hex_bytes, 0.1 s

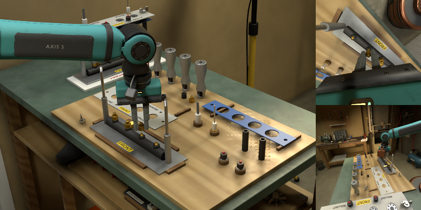R -75 670 1111, 0 100 0, -100 0 -8, 16. Camera 1608, -2 48 87, 100 5 0

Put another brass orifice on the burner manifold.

8048048037FC8077FBE97
